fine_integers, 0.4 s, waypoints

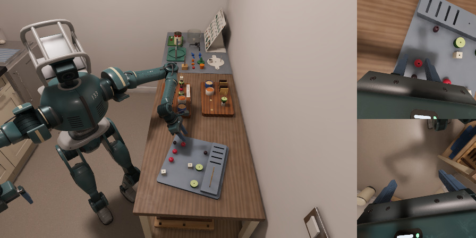R 333 -417 233, 0 0 -100, 0 100 0, 110. L 414 368 82, 40 30 -86, 59 -81 -1, 43. Base. Camera 976 -233 1011, -51 50 -70, 70 72 0
33326,-41686,23287,2,-31414,5,11000,41360,36750,8227,-27359,-8962,-7393,4267,0,0,0

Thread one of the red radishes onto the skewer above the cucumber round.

33322,-41679,23290,3,-31415,-1,11000,41627,35399,6127,-27418,-8850,-7401,4267,-11,9,1
